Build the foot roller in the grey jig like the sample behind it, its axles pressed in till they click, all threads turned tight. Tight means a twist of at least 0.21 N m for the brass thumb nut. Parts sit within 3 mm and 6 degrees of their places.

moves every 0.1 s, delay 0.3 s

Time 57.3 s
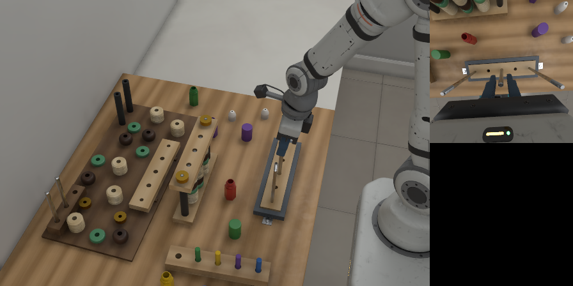C547 R538745475485599503525500597026e587610437

R500494500
R499486500
R495473501
R489464503
R475464505
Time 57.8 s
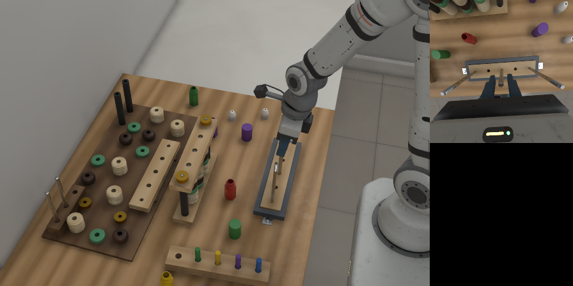C547 R538744475486599503525500597026e587610436

R461470504
R450483498500500501500
R445494491
R444500487501500502500
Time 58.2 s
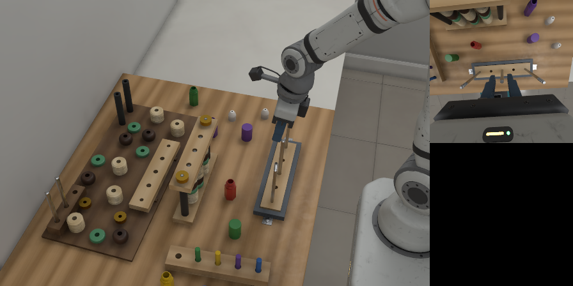C547 R533731476485599504525500597026e593608430

R443503486501500503500
R444504486
R444503486500500503500
R444503485500500503500
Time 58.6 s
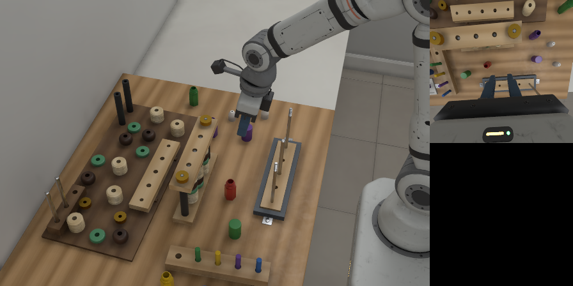C547 R511726473484599504525500597026e583610433

R444503485500500503500
R444504485501500503500
R444504486
R444503486500500503500
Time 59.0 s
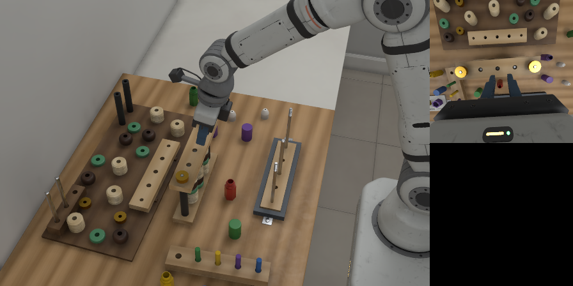C547 R488727467481598505525500597026e569615435

R444503486500500503500
R444504486500501503500
R444503485501501503500
R444503485
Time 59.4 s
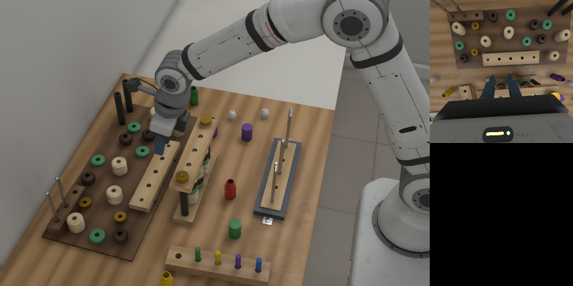C547 R464729461478597506525500597026e553623435

R444503485501500502500
R444504486500500503500
R445503486500500503500
R449502487500500503500
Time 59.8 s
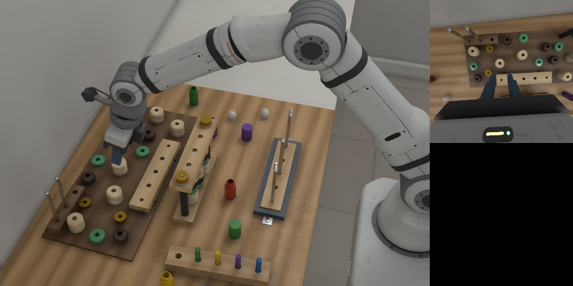C547 R441730454476597507526500597026e538634434

R455502488
R467501492
R480500495
R491499498
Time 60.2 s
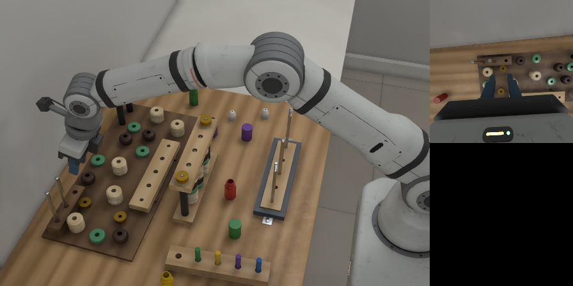C547 R418731448473596507526500596026e523650432

hold
R500499500
hold
R500500500
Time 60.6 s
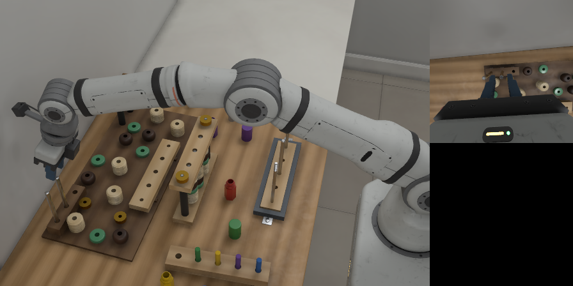C547 R408732446472596507526500596026e516662431

R500505500
R501511500501500500500
R501520500
R500525500
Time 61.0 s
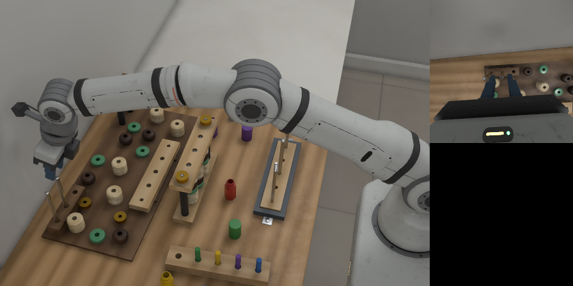C547 R408732446472596507526500596026e516662431

R500524500
R500516500
R501507500
R501502500
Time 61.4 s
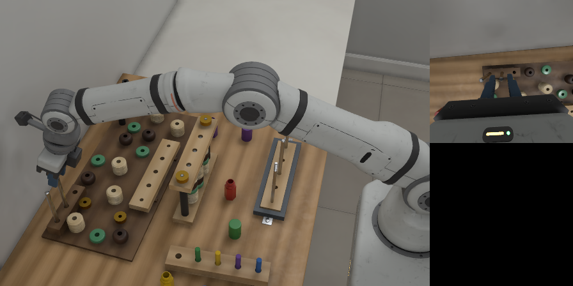C547 R408739446472596508526500597026e515663430

hold
R500499500500500501474
hold
R500499500500500500500
